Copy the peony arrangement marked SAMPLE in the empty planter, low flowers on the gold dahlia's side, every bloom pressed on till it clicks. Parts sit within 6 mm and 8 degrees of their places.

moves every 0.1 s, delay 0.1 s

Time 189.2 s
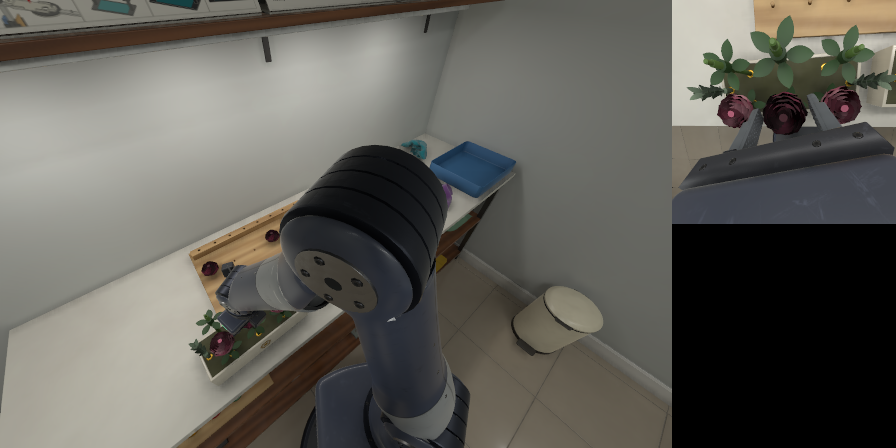C546 R440649316475595518559500581066e503528281

R502497499
R505487497
R506477497500500500504
R501473502
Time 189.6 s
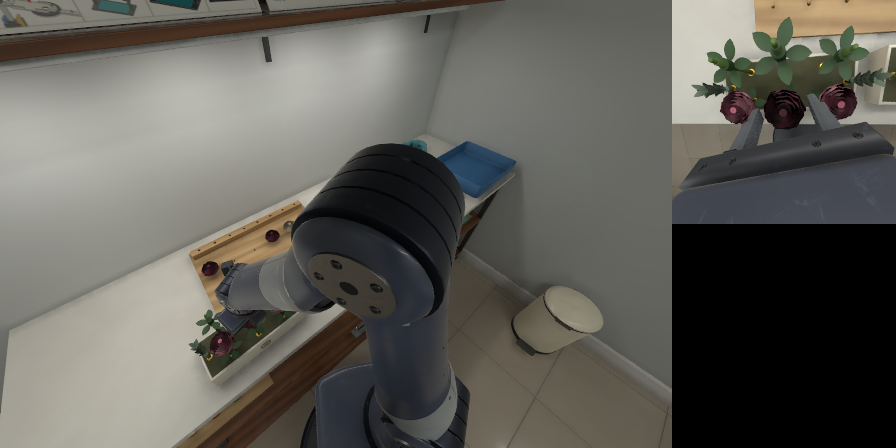C546 R442646315475595518559500581066e505527279

R492474510
R480477521500501500500
R471481531
R466490536500501500500
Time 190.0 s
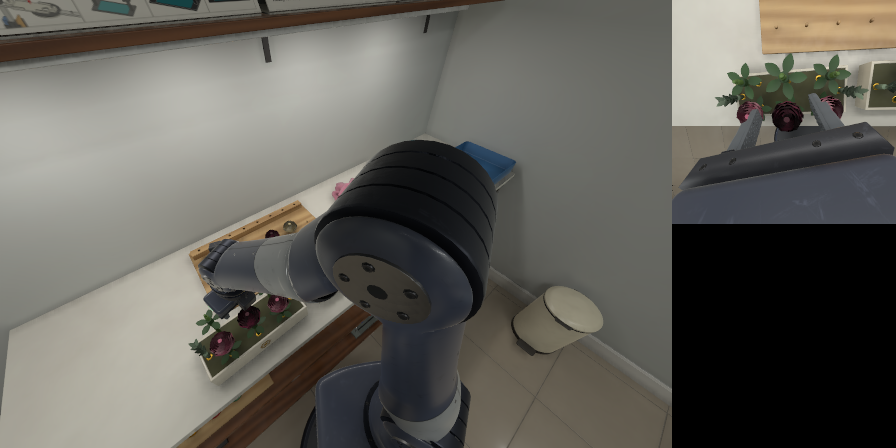C546 R435635321475595518560500580070e509525278

R464501537
R465512537
R466519535
R468524533
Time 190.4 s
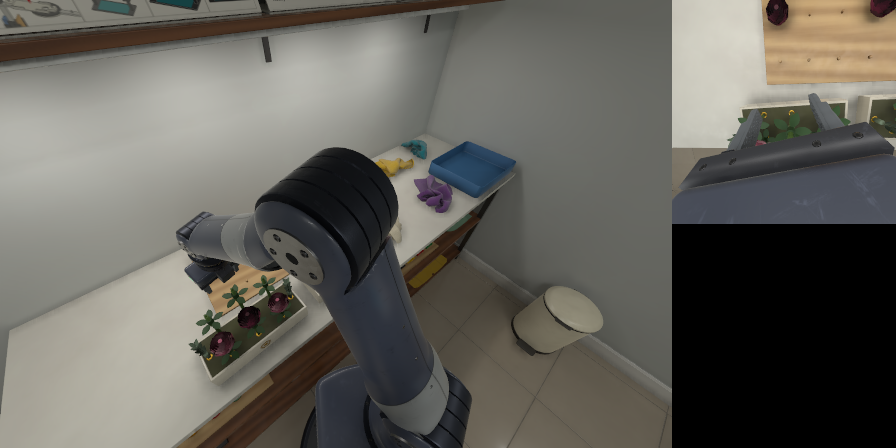C546 R420637337476595518560500580070e496532288

R469527532
R470528531
R470530531
R471530531501499501500
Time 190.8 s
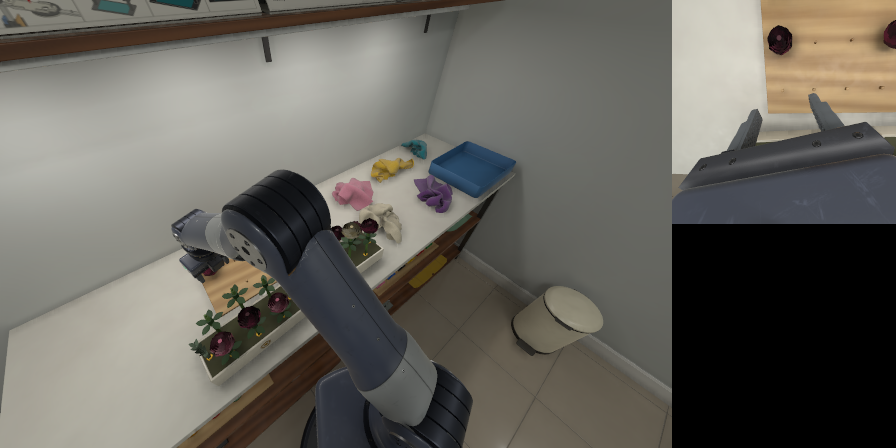C546 R407647350476595518560500580070e481545299

R471532530
R472532529
R474530526500499501500
R479525522
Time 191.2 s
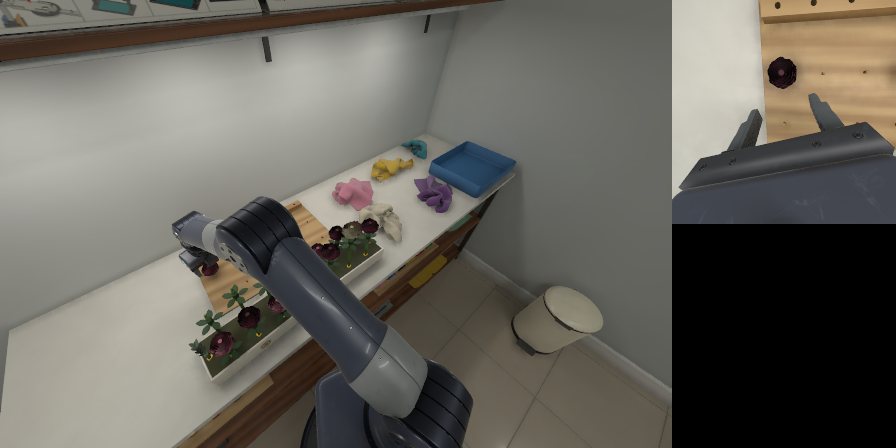C546 R393663364476595518559500581070e470564310

R485518515
R492509508
R498502502
hold
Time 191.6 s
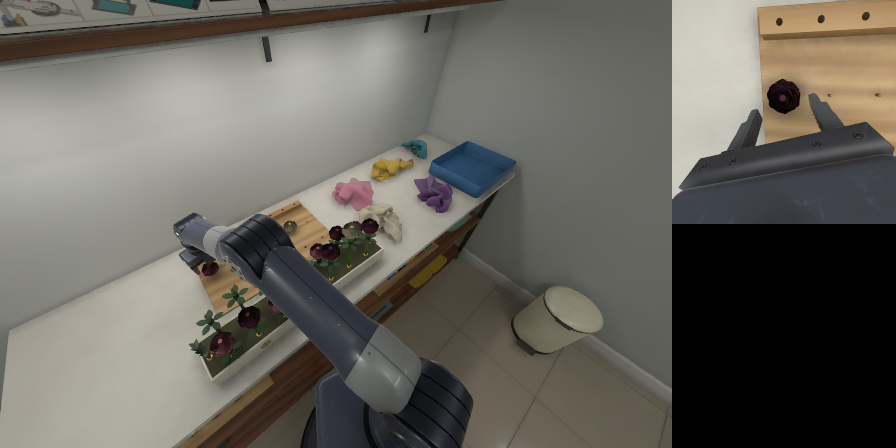C546 R387670370475595517559501581070e465577315

hold
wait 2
R500498499
hold
hold
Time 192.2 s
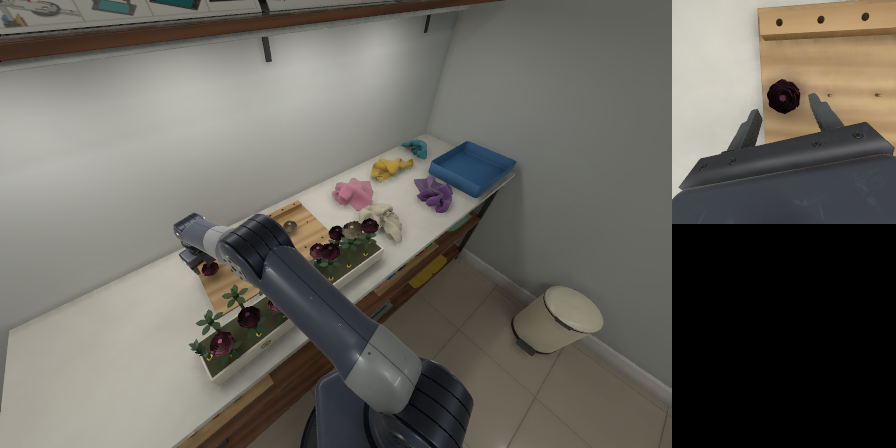C546 R387670370475595518559500581070e464577315

hold
R499509501
R496519503
R496522503
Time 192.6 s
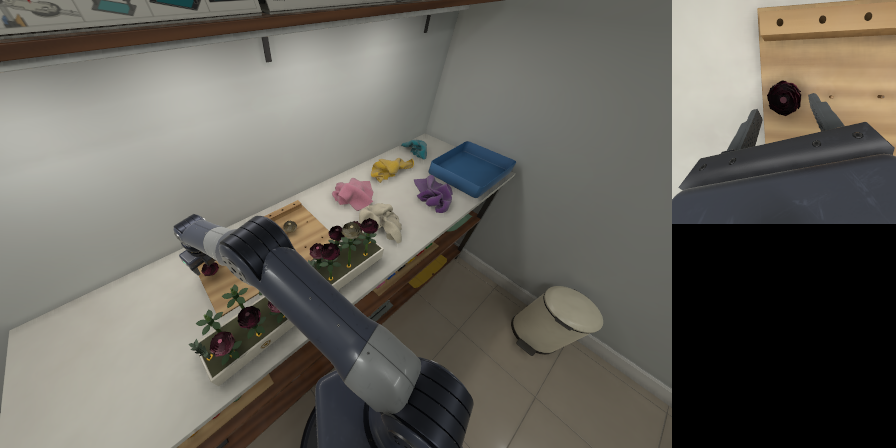C546 R386673370475595518559500581070e464579315

R496517503
R497514502
R497513502
R498508501
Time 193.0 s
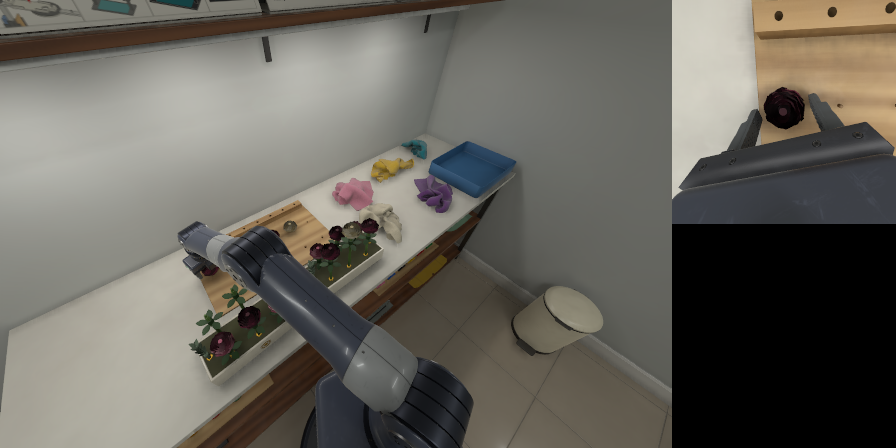C546 R384681372475595518559500581070e462587317

hold
hold
R502499499501500500460
R501499499501500500460
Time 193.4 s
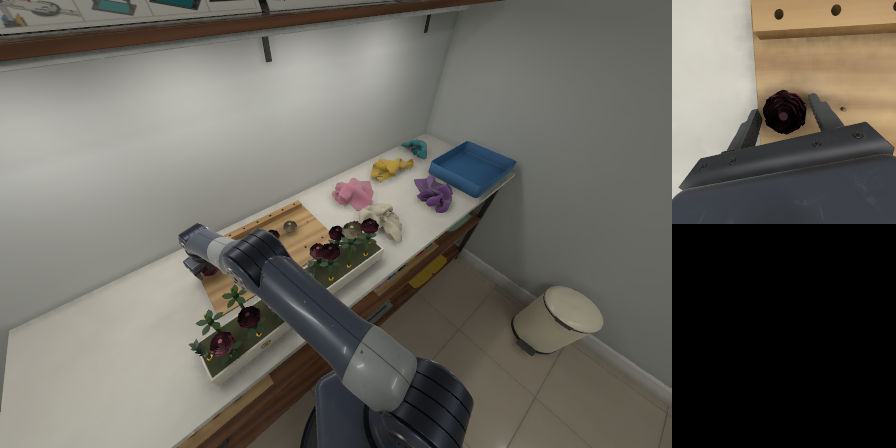C546 R384682372475595518559500581070e461589317

R501498499500500500460
R501498500500500500460
R501499500500500500490
R501499499500500500490
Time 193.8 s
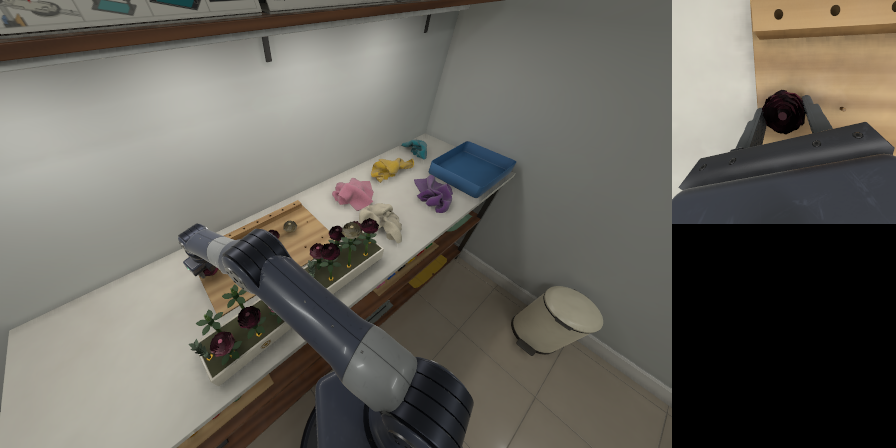C546 R384682372475595518559500581053e461589317

R501497499500500500490
R501488499
R502479498
R505475492500502500500
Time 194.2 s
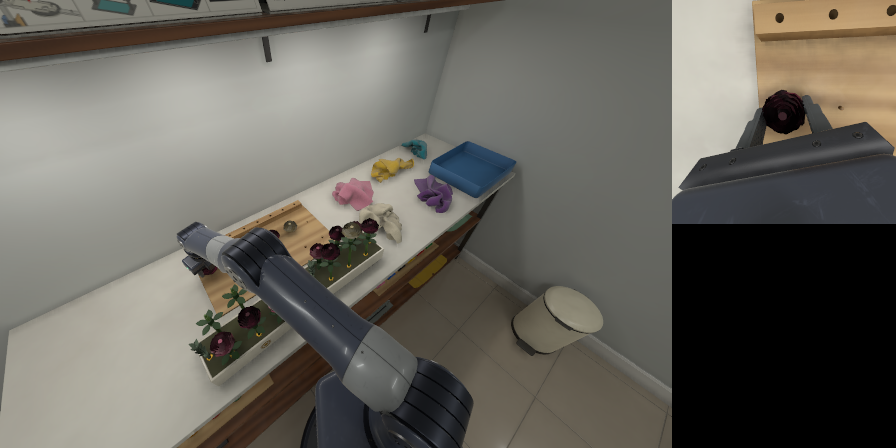C546 R384679372475595518559500581053e461588317

R510474483500505500500
R515470474500509500500
R519467466500512500500
R520466463500512500500
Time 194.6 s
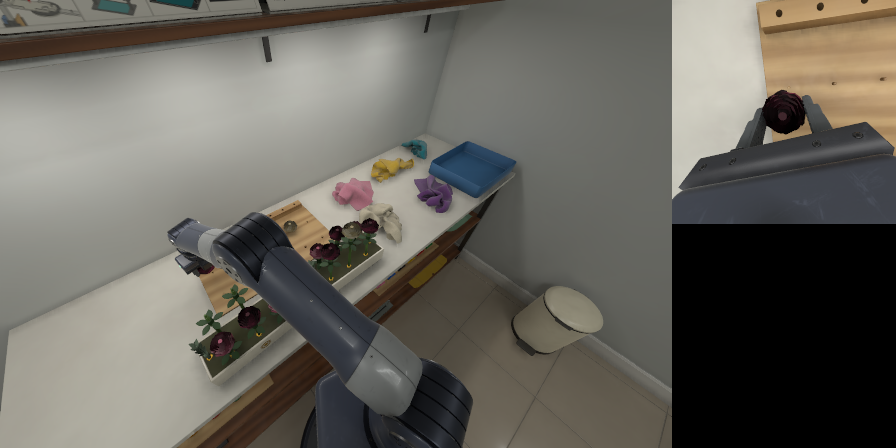C546 R388669365476595520565500576053e464574311

R521466463500512500500
R521466463499512499500
R521466462499512499500
R521466463500512499500
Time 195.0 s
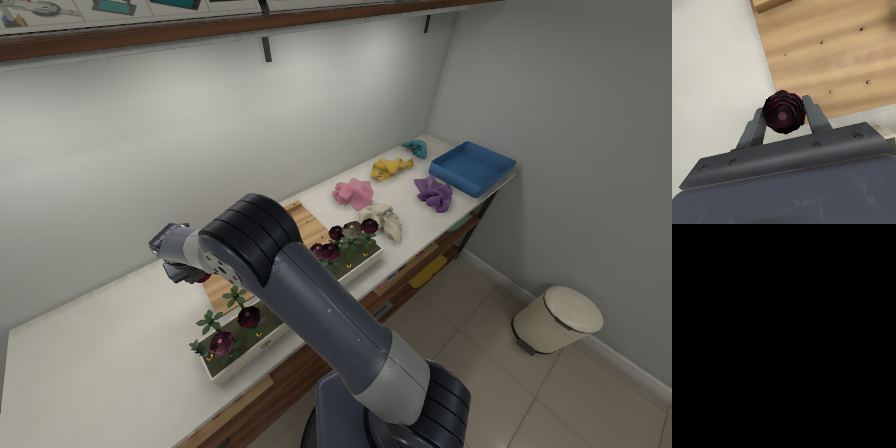C546 R397653348481595524579500561053e472554300

R521466463500512500500
R521468463500512500500
R521469462500512499500
R521471461499511499500
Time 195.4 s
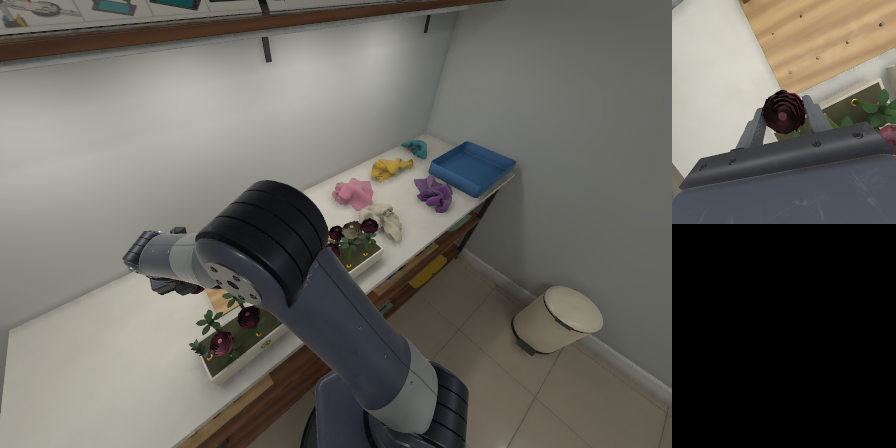C546 R405640334485595528588500548053e481541288

R521474461499511500500
R518480468500509500500
R513486477500506500500
R507493488500504499500
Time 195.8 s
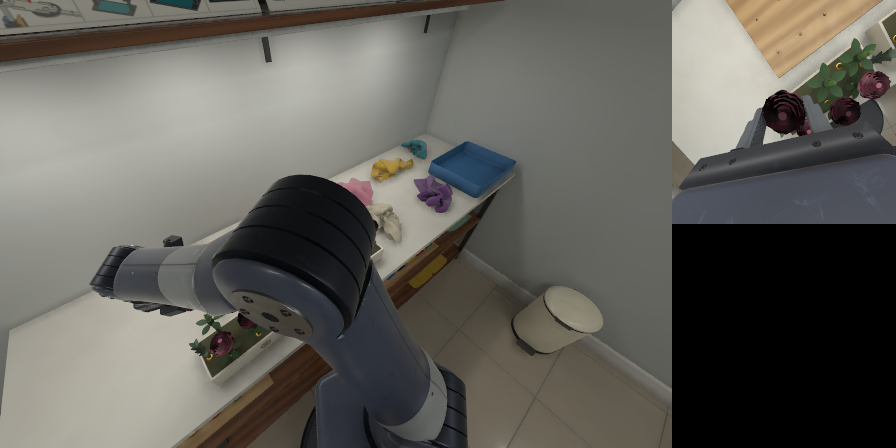C546 R414629318489595529594500534053e491532278

hold
hold
hold
hold
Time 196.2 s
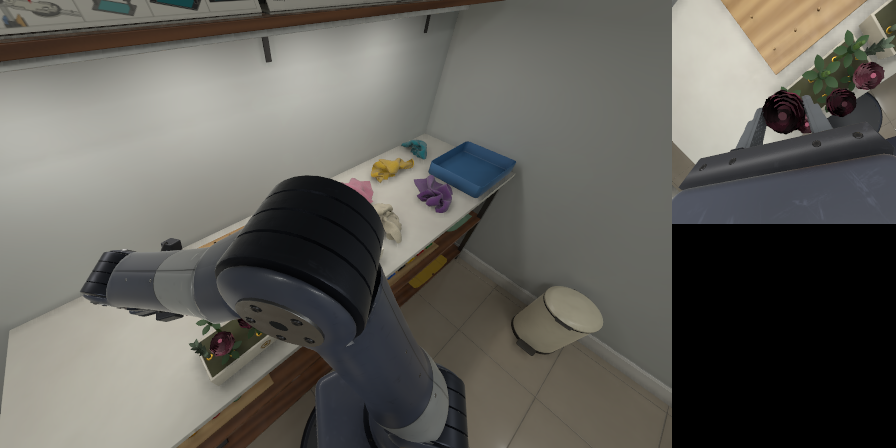C546 R415627315491595530595499530053e493531277

R501499500
hold
R502499501
hold
R501500500
hold
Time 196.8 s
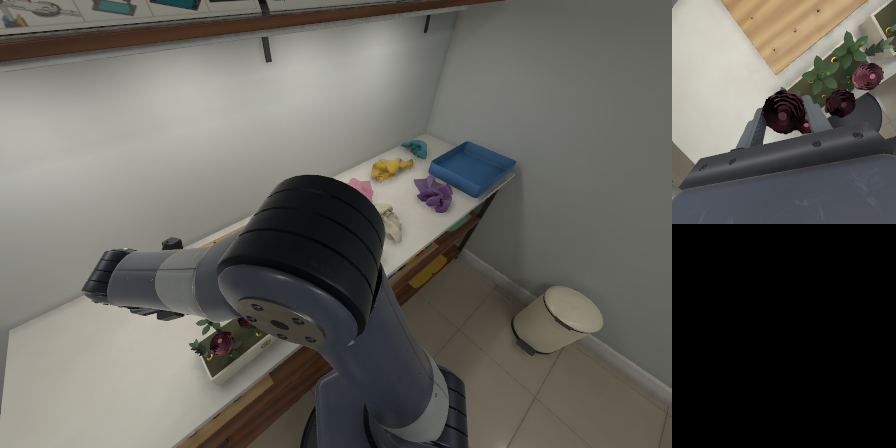C546 R415627315491595530595499530053e493531277

hold
R501511500
R501522500
R501522500
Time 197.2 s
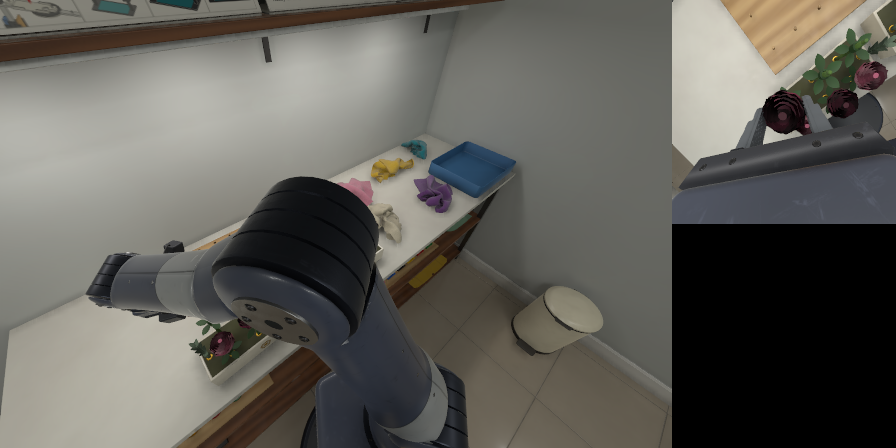C546 R415631315491595530595499530053e492532277

R502517500
R502513500
R501509500
R501505500
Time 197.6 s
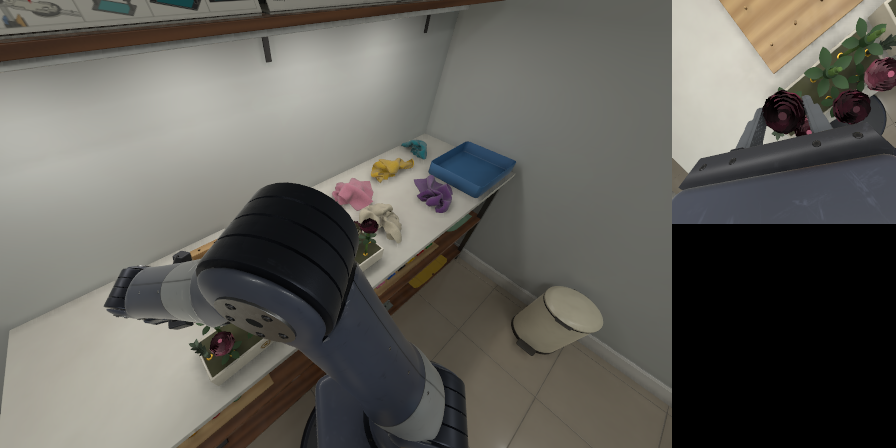C546 R415638315491595530595499530053e488534278

hold
hold
hold
R501503500
R501507500
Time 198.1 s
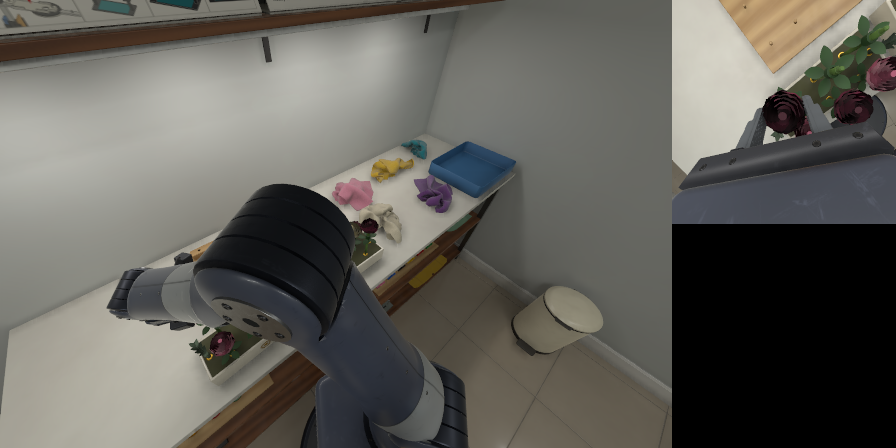C546 R415639315491595530595499530053e487534278

R501509500
R502511500499500500500
R502511500
hold
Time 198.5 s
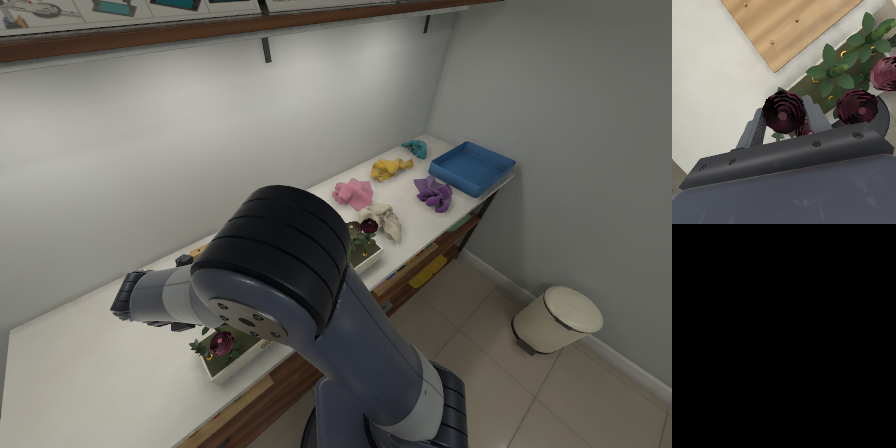C546 R415641315490595530595500530053e486535279

hold
R503505500
R503501500
R502500501
R502500500500500499513
R502500500
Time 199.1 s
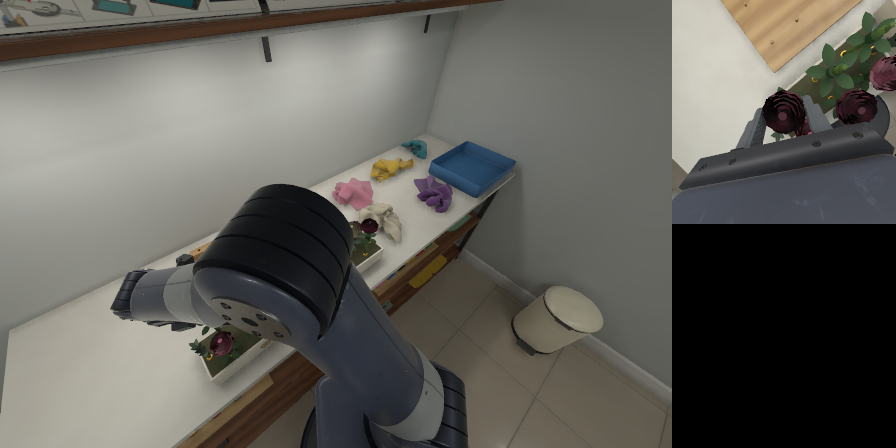C546 R415640315490595529595501530053e487534279

hold
hold
R501497499
R502487496
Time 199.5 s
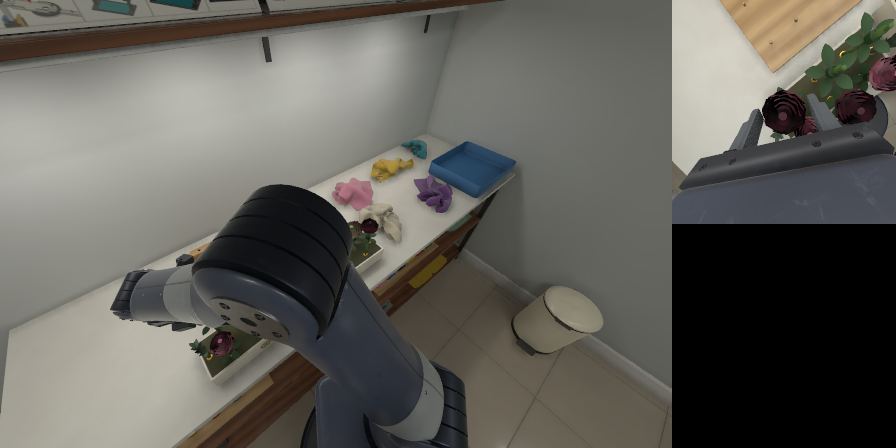C546 R415641315491595530595500530066e487535279

R503477494500500500504
R504471499
R505471508500499500500
R508475523
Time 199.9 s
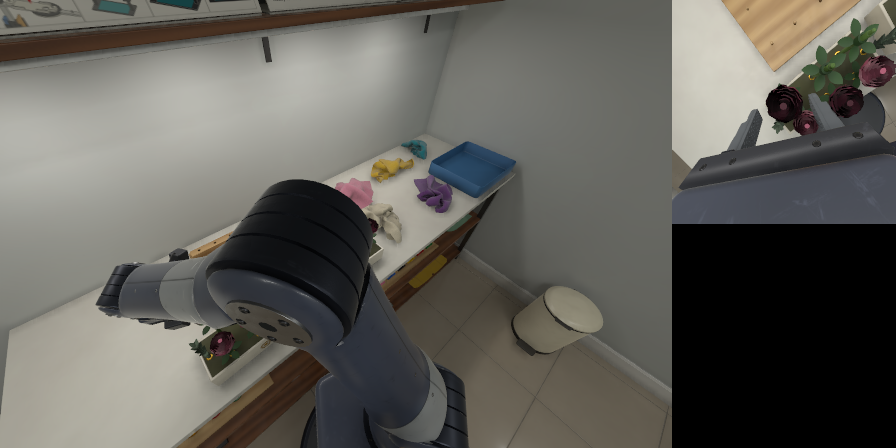C546 R416632314491595530595500530070e492532277

R509483537500499500500
R509497545500498500500
R510510548500498500500
R510519547500498500500
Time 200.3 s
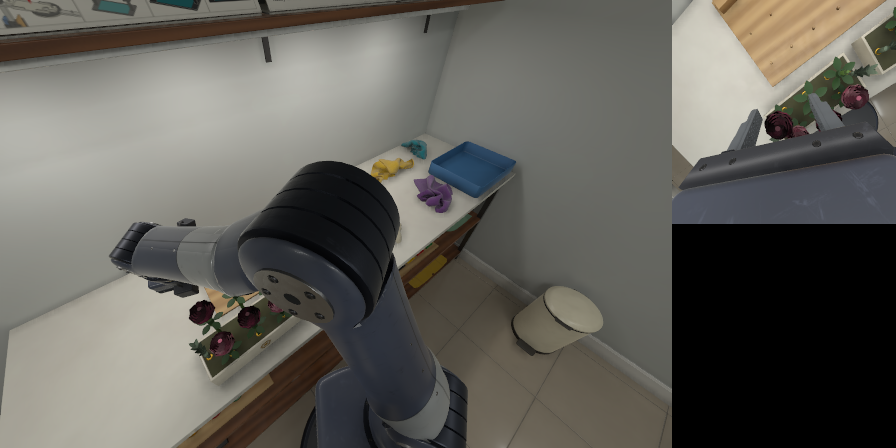C546 R419625328490595529595500533070e495531281

R510523546500497500500
R510524544500497500500
R510525543501497500500
R509525543501496500500
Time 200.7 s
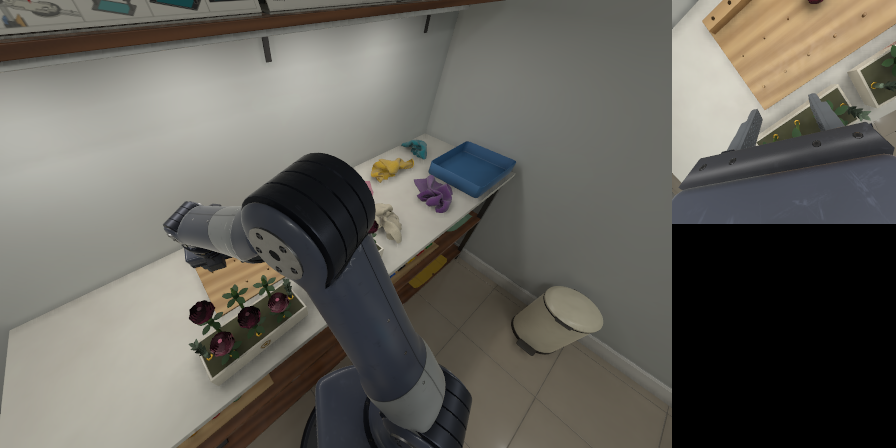C546 R423634346489595528593500536070e491536292

R509525544501496501500
R510525545500496501500
R510525544500496500500
R509525544501496500500
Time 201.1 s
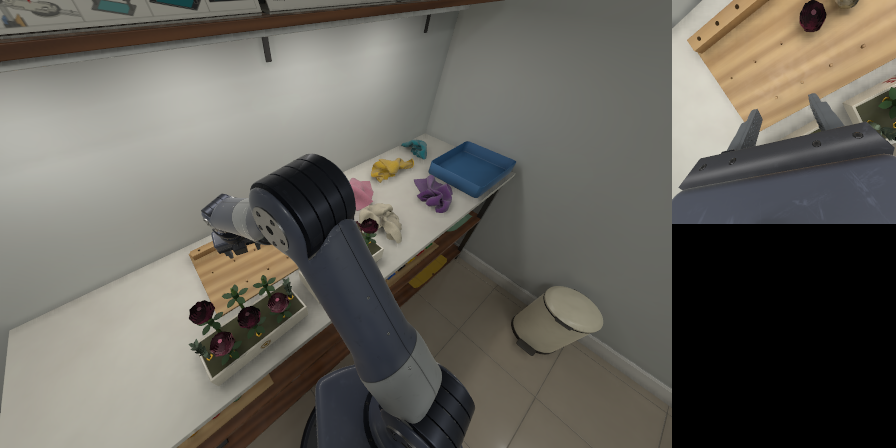C546 R427646368487595527591500542070e488543305

R509525543501495500500
R510525544500495500500
R510525543500495501500
R509524542501494501500
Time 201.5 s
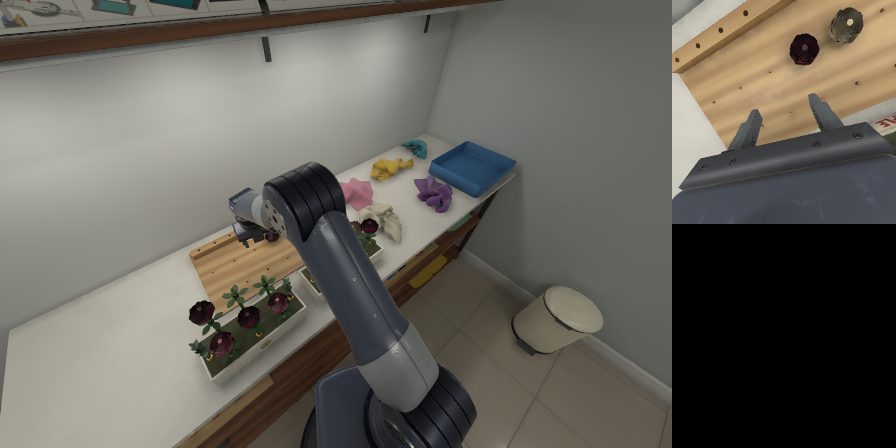C546 R430657385486595527588500548070e486555319

R508522540501494500500
R507518532500496500500
R505513523500497500500
R503506512501498500500
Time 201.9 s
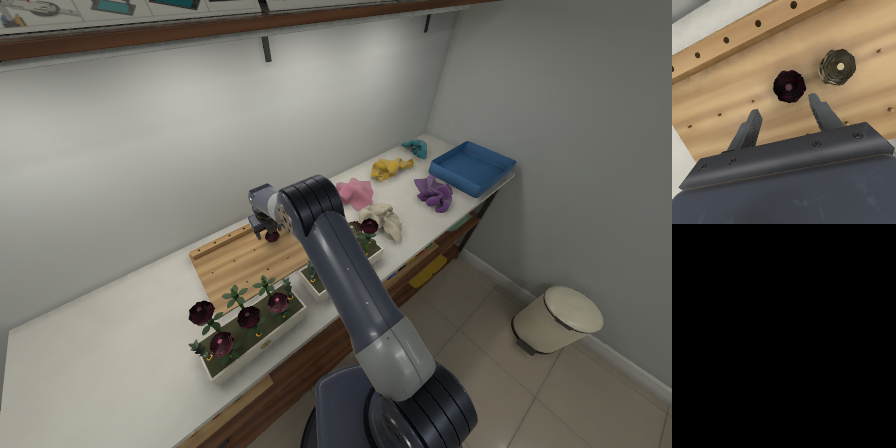C546 R434668405483595525583500555070e486569330

R502501503
hold
hold
hold
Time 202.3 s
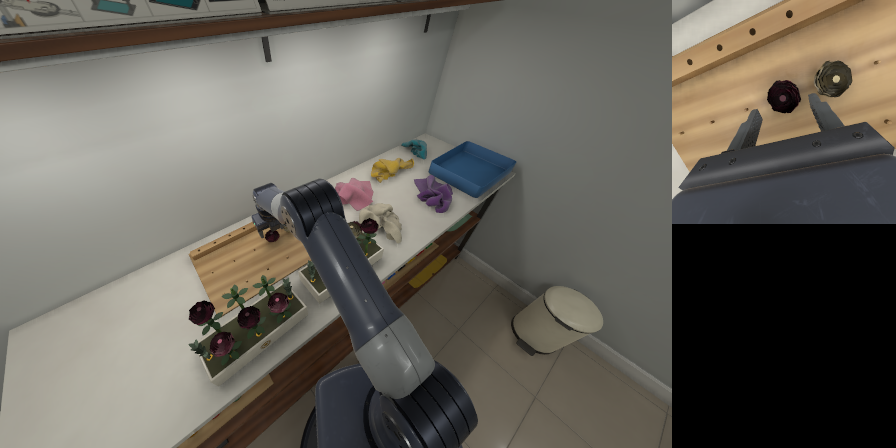C546 R434670408483595525582500557070e487572332

hold
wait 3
R499509502
R497519504
R497521505
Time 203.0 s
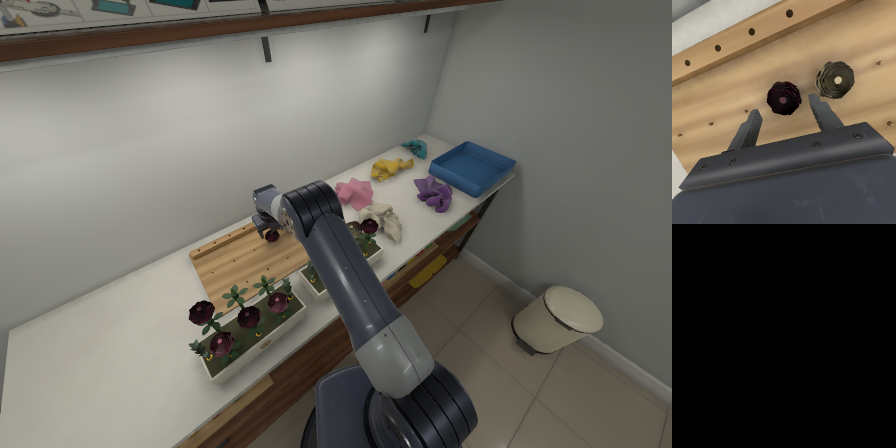C546 R434673409483595525582500557070e486573333

R497516504
R498515503
R498513503
R500507502
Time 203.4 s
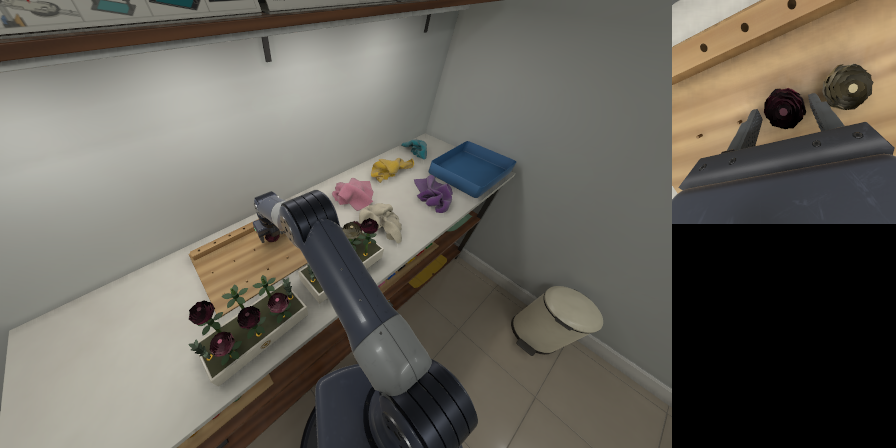C546 R432681410483595525582500557070e484581335

hold
hold
hold
R500499499500500500460
R500499499500500500460
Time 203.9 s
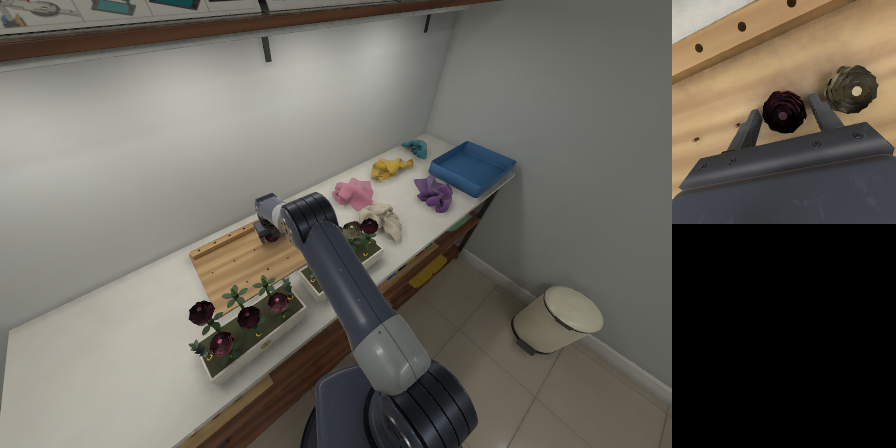C546 R432682411483595525582500557070e484582336

R501499499500500500460
R501498500500500500460
R501498499500500501490
R501499499500500501490
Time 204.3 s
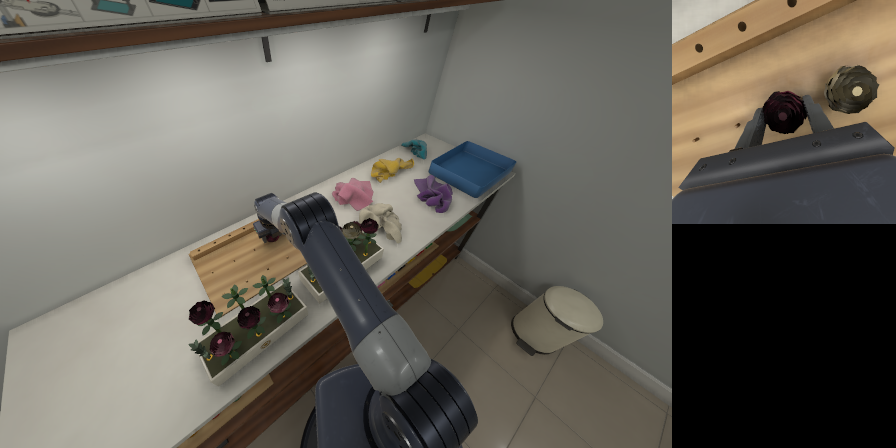C546 R432682411483595525582500557054e484583336

R501494499500500500490
R501485499
R502477495
R503477488500498500500
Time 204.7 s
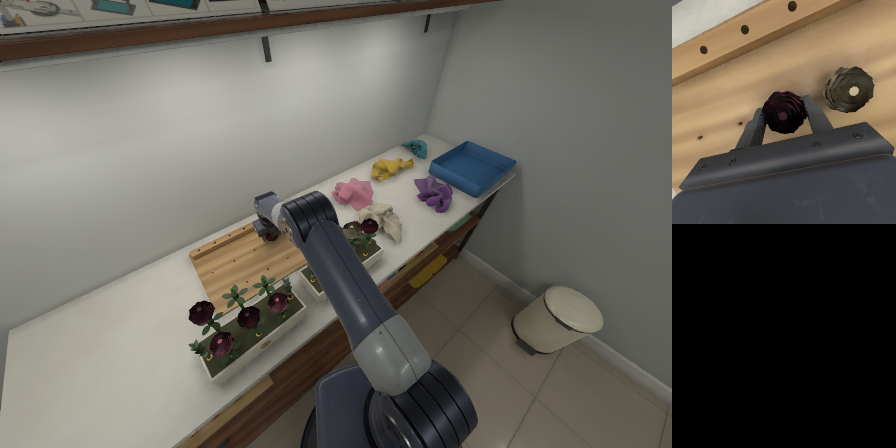C546 R432680411483595525582500557054e484581335

R504477479500496500500
R506475468500494500500
R508471461500492500500
R508471458500492500500
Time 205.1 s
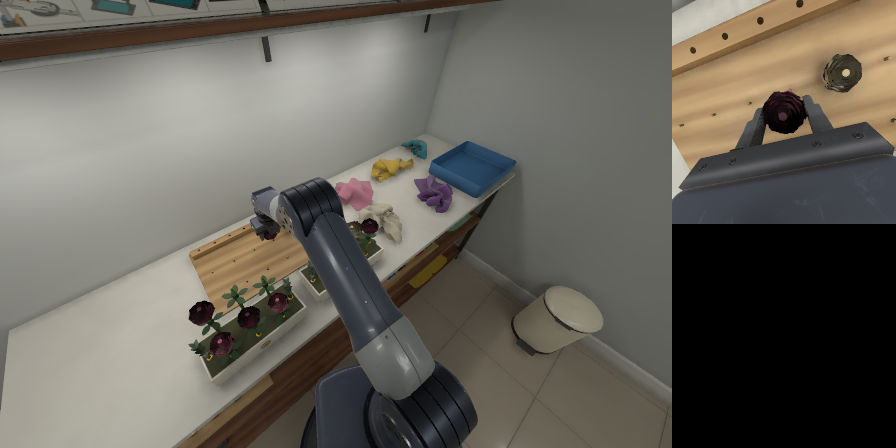C546 R434669402481595525579500561054e487567329

R508472458499492500500
R508472458499492500500
R508471458500491500500
R508471458500491500500
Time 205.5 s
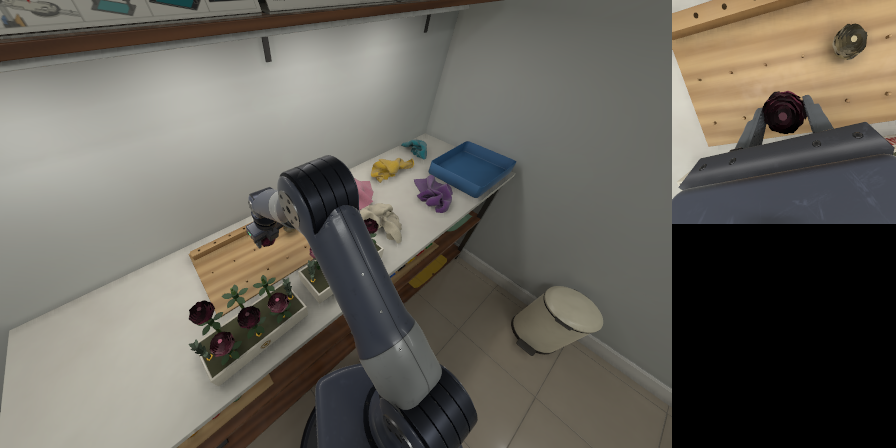C546 R437657385478595522571500570054e492550318

R509471458499491500500
R508472459499490499500
R508472459499490499500
R508472459499490500500
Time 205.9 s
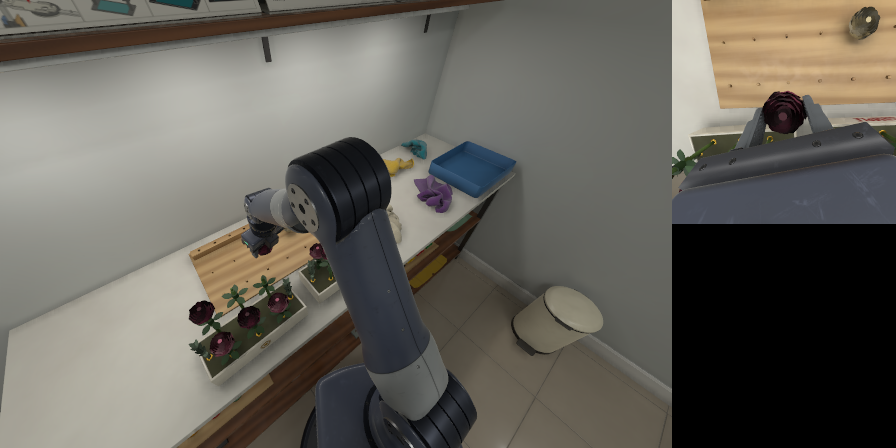C546 R440645366475595519560500580054e499537304

R508471459500490500500
R508472460500490500500
R507477466499491500500
R506482473499493500500
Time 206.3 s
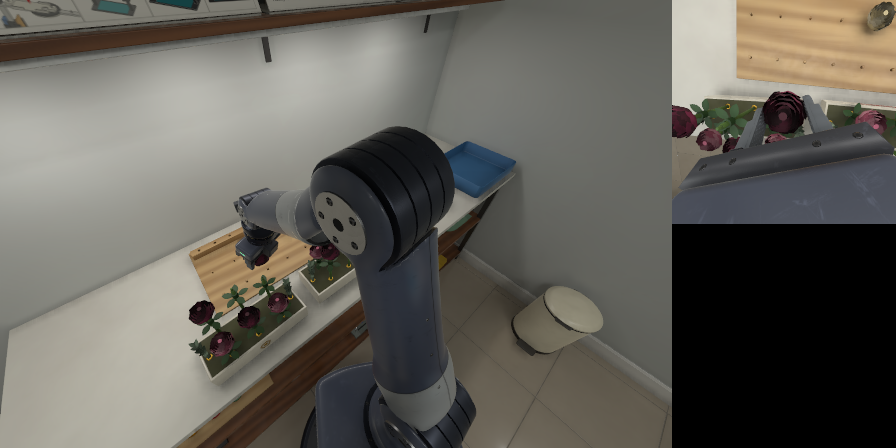C546 R443634351473595516549499587054e508528290

R503489484499496500500
R502495493500498500500
hold
R501499500
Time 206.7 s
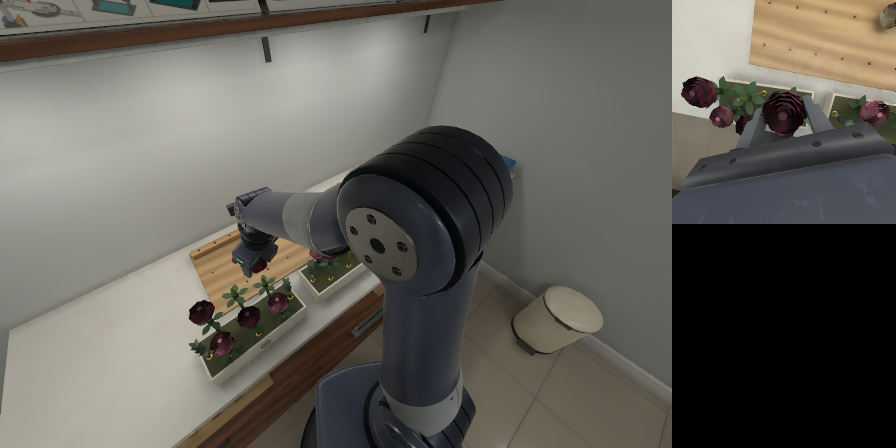C546 R444627341472595513541500591054e513526284

hold
hold
hold
R501500501
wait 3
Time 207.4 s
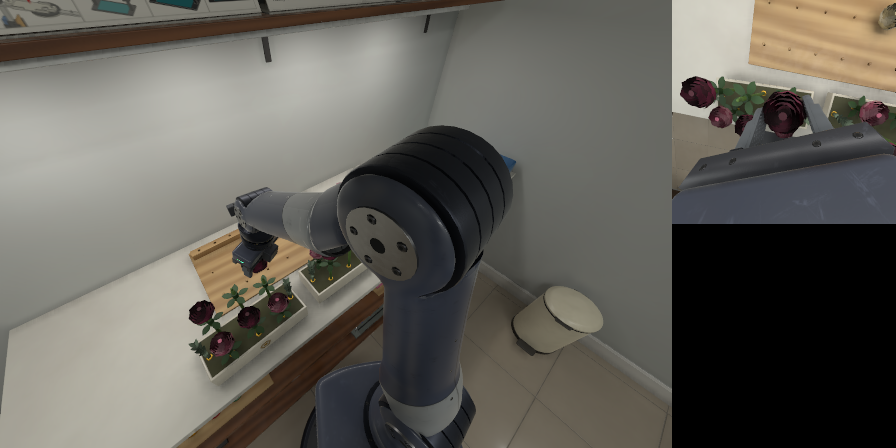C546 R444627341472595513541500591054e513526284

R501511499
R501522499
R500523499
R501517499
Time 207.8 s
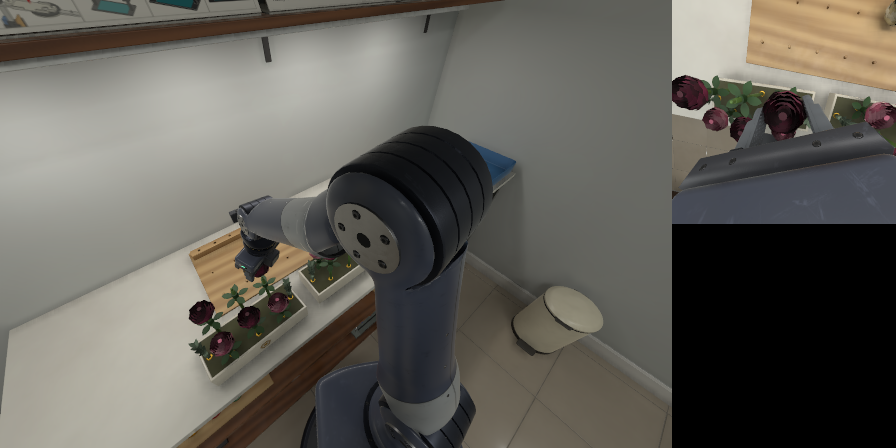C546 R444634341472595513541500591054e511527286

R501512499
R501509500
hold
hold
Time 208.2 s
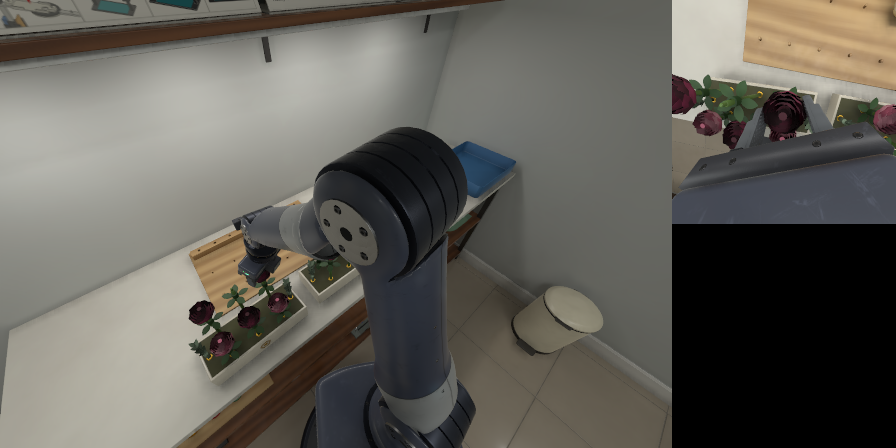C546 R444639341472595513541500591054e508528289

hold
R502504499
R501508499
R501509500
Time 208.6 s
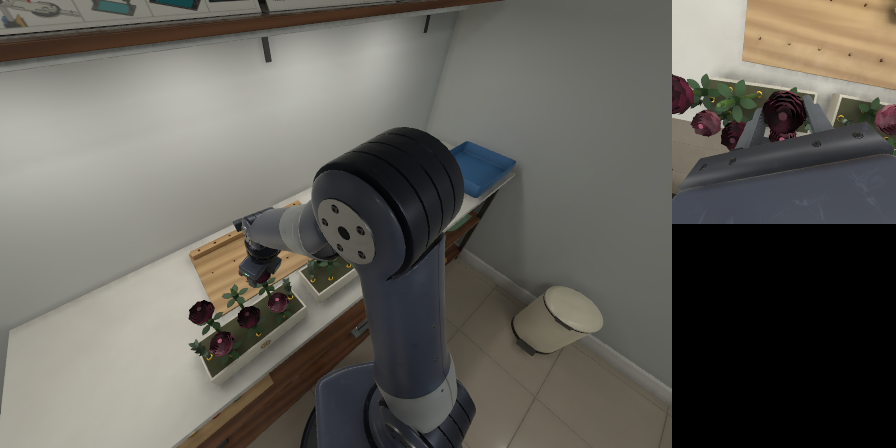C546 R444640341472595513541500591054e507528289

R501511500
hold
R502510499
hold
hold
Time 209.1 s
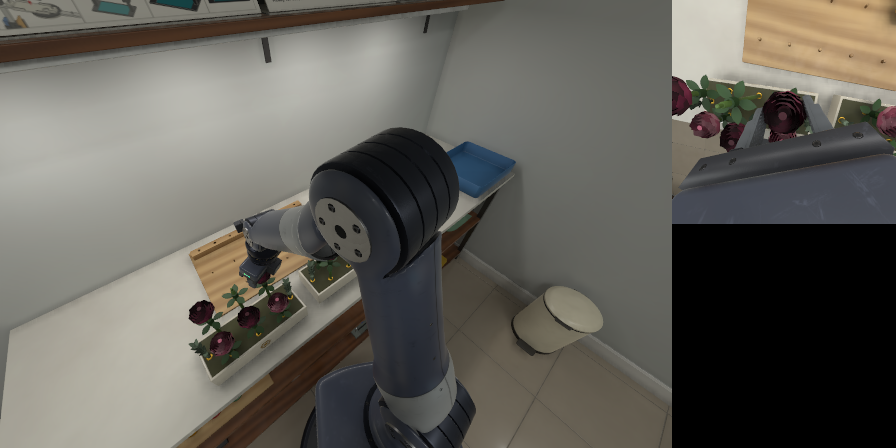C546 R444641342471595513541500591054e507529290

R502505499
R502501499
R501500500
R501500500500500499512
hold
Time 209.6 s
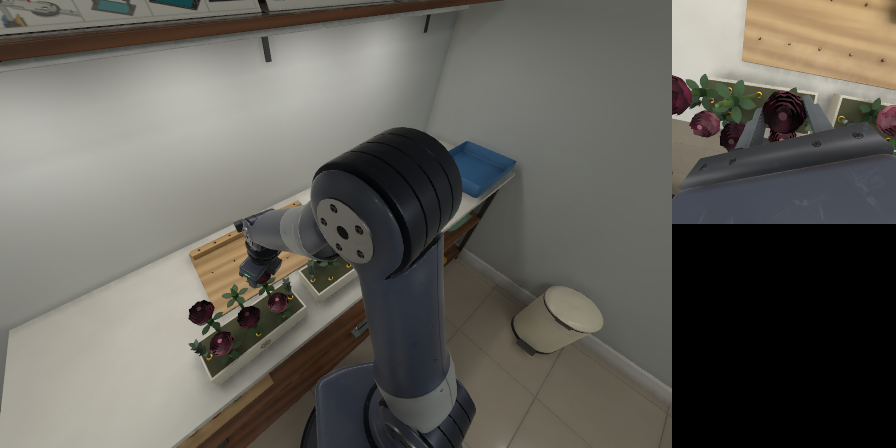C546 R444640341472595513541500591054e507528289

hold
hold
R501497499
R504488498
